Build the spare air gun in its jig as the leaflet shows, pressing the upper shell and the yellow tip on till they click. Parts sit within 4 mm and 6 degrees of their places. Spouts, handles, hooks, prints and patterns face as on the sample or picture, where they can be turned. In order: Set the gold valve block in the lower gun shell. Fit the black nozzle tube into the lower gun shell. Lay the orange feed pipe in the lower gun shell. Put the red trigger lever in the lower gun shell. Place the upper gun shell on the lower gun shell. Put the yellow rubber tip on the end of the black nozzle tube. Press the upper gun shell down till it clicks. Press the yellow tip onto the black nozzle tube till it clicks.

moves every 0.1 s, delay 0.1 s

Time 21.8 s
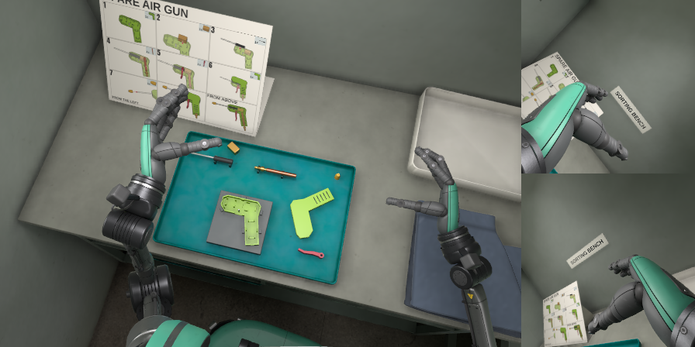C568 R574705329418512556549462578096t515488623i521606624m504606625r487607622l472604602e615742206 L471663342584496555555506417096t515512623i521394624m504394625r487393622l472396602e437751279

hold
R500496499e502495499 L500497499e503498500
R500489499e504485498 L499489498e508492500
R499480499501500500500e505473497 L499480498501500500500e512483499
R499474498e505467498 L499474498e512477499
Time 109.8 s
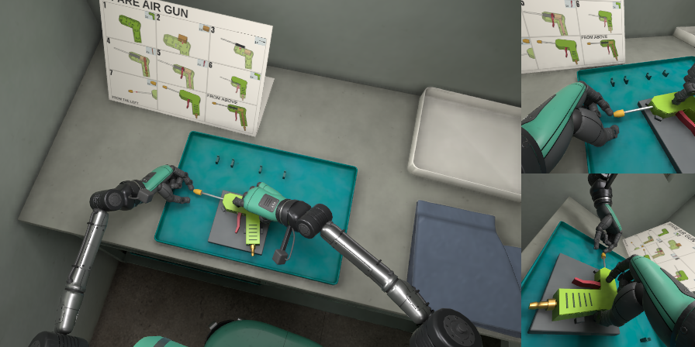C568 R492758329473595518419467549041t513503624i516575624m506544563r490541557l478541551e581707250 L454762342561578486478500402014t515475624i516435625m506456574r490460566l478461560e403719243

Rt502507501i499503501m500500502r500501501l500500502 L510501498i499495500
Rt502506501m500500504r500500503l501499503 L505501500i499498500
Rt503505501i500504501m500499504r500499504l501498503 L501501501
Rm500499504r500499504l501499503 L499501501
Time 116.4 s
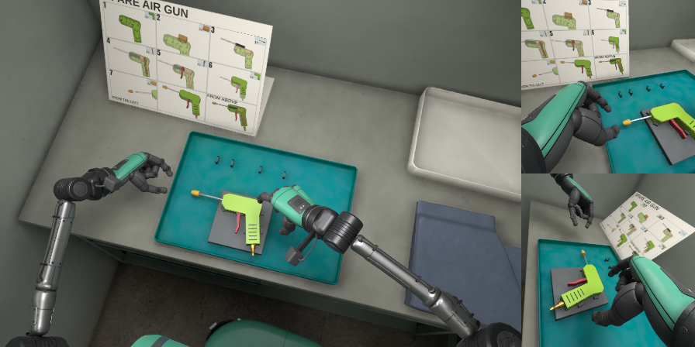C568 R507737319469595504446479581048t515503624i515590626m506544574r490540566l479539560e600701244 L440741342562578487478500402015t515475624i515432626m507457574r491460566l479461559e396712242

R504497497498503501500
hold
hold
hold
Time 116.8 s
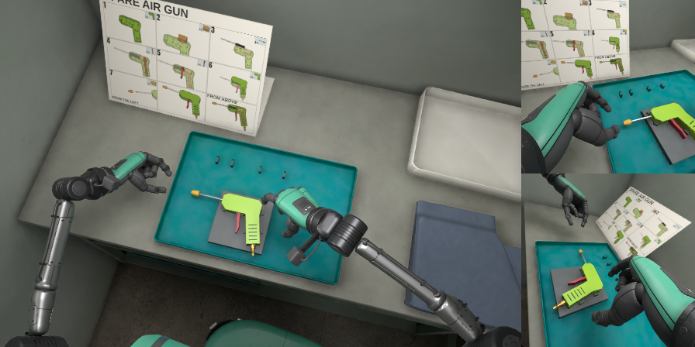C568 R508736318468595503448480583048t515503624i515590626m506544574r490540566l479539560e601701243 L440741342562578486478500402015t515475624i515432626m507457574r491460566l479461559e396712242

L505503500e499498500
L510508500
L519517499
L526525498
L527530498
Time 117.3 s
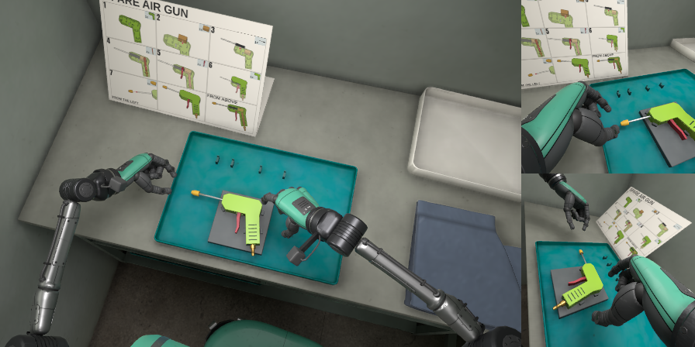C568 R508736318468595503448480583048t515503624i515590626m506544574r490540566l479539560e601701243 L446746342562578486478500402015t515475624i515432626m507457574r491460566l479461559e398713242

L524531498
L517528498
L511524498
L506517499
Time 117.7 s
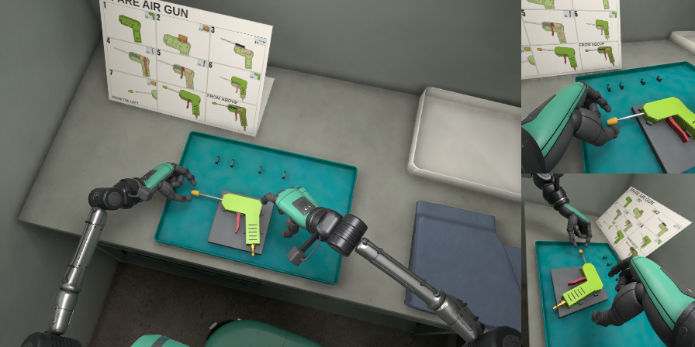C568 R508736319468595503448480583048t515503624i515590626m506544574r490540566l479539560e601701243 L454758341561578486478500402015t515475624i515432626m507457574r491460566l479461559e401718242

L504511499
L502505499
hold
hold
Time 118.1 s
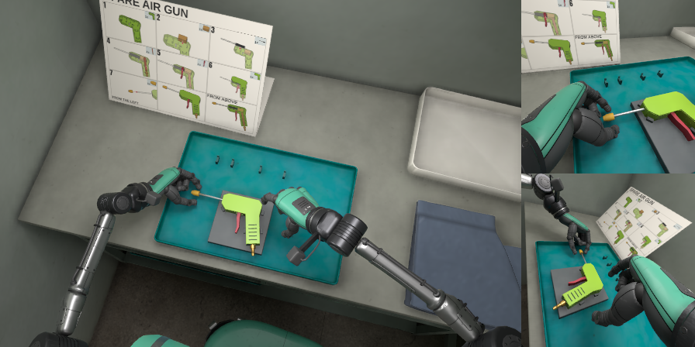C568 R508736319468595503448480583048t515503624i515590626m506544574r490540566l479539560e601701243 L456762341561578486478500402015t515475624i515432626m507457574r491460566l479461559e403719242

hold
L499499499
L499499498
L499500497
L499500497
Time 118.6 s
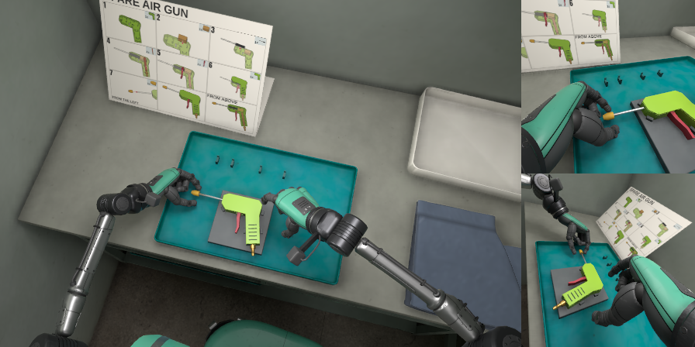C568 R508736319468595503448480583048t515503624i515590626m506544574r490540566l479539560e601701243 L455762340561578486478500402015t515475624i515432626m507457574r491460566l479461559e402719241

hold
L500499499
hold
hold
hold
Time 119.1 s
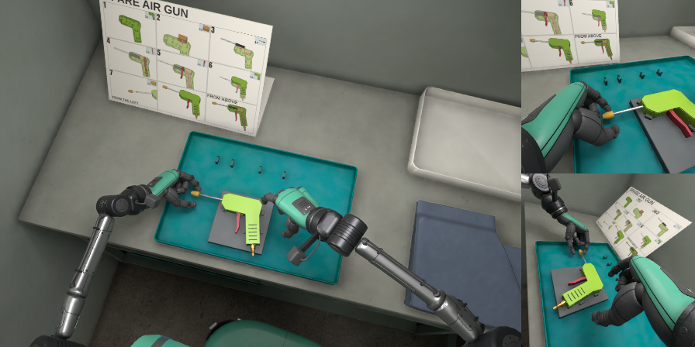C568 R508736319468595503448480583048t515503624i515590626m506544574r490540566l479539560e601701243 L455762339561578486478500402015t515475624i515432626m507457574r491460566l479461559e402719240

L500500499
hold
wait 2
L500499501
L500498502
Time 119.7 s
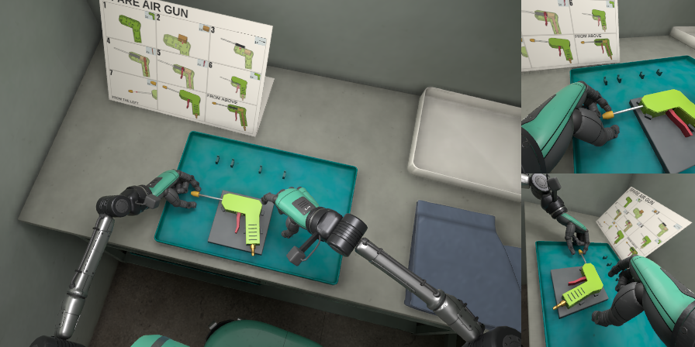C568 R508736319468595503448480583048t515503624i515590626m506544574r490540566l479539560e601701243 L455762339561578486478500402015t515475624i515432626m507457574r491460566l479461559e402719240

L499494503
L498489503
L494480504
L488473504
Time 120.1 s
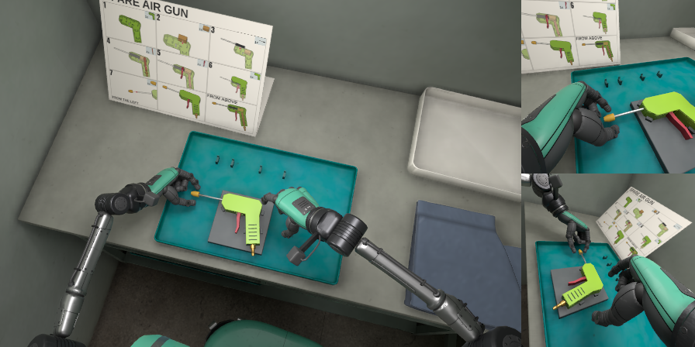C568 R508736319468595503448480583048t515503624i515590626m506544574r490540566l479539560e601701243 L455759341561578486478500402015t515475624i515432626m507457574r491460566l479461559e401717241

L481468503
L475468502
L475473501
L478479500
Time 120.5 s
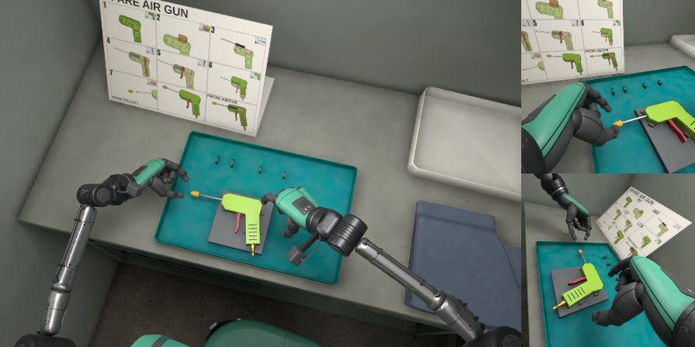C568 R508736319468595503448480583048t515503624i515590626m506544574r490540566l479539560e601701243 L446746342561578487479500402015t515475624i515432626m507457574r491460566l479461559e397713242

L484486499
L490491500
L495495500
hold
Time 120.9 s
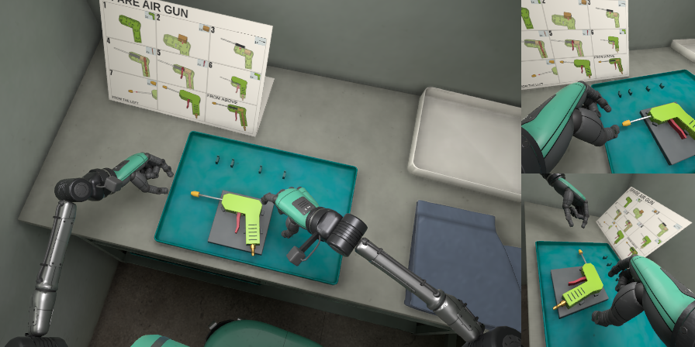C568 R508736319468595503448480583048t515503624i515590626m506544574r490540566l479539560e601701243 L440741342561578487478500402015t515475624i515432626m507457574r491460566l479461559e396711241

hold
hold
hold
hold
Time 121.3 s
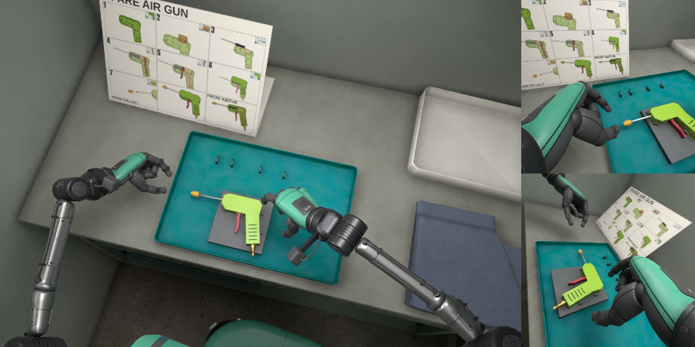C568 R508736319468595503448480583048t515503624i515590626m506544574r490540566l479539560e601701243 L440741342562578486478500402015t515475624i515432626m507457574r491460566l479461559e396711241

hold
hold
hold
hold
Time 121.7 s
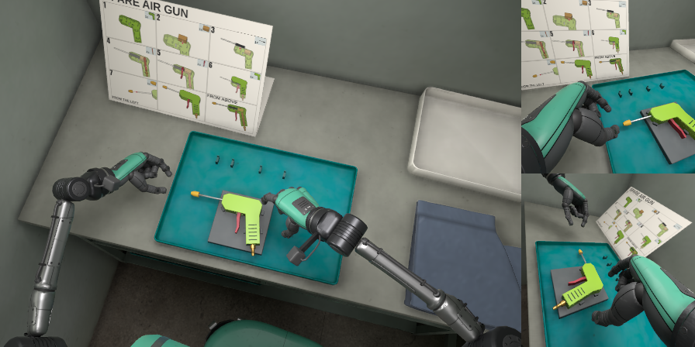C568 R508736319468595503448480583048t515503624i515590626m506544574r490540566l479539560e601701243 L440741342562578486478500402015t515475624i515432626m507457574r491460566l479461559e396711241

done
